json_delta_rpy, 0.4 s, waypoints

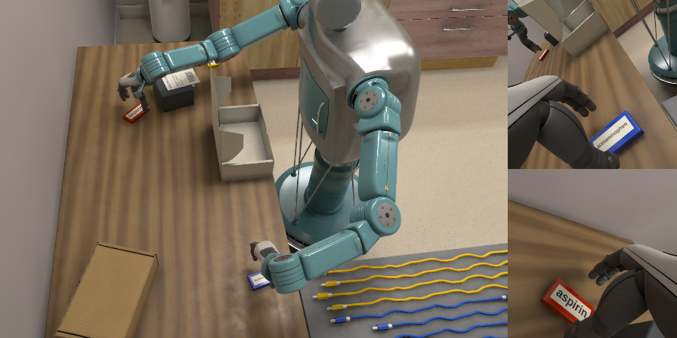R 695 -199 837, 0 0 -100, 58 -81 0, 72, tips 15 3 125, 21 91 126, 4 90 125. L 481 485 836, 0 0 -100, -9 100 0, 69, tips 15 -5 124, 21 -88 125, 4 -90 126. Base. Camera 745 968 1940, -24 -57 -79, -95 32 6

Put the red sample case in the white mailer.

{"right": {"position": {"x": -0.7, "y": -0.3, "z": -39.6}, "rotation": {"roll": -0.4, "pitch": -0.3, "yaw": -0.5}, "grip": 0.43, "thumb": {"thumb_x": 0.0, "thumb_y": 15.8, "thumb_z": 0.0}, "index": {"index_x": 0.0, "index_y": -16.7, "index_z": 0.0}, "middle": {"middle_x": 0.0, "middle_y": -19.5, "middle_z": 0.0}}, "left": {"position": {"x": -0.1, "y": -0.2, "z": -39.1}, "rotation": {"roll": 0.0, "pitch": -0.1, "yaw": 0.0}, "grip": 0.36, "thumb": {"thumb_x": 0.0, "thumb_y": -17.0, "thumb_z": 0.0}, "index": {"index_x": 0.0, "index_y": 19.5, "index_z": 0.0}, "middle": {"middle_x": 0.0, "middle_y": 20.0, "middle_z": 0.0}}, "base": {"forward": -0.2, "left": 0.0, "turn_left": 0.0}}
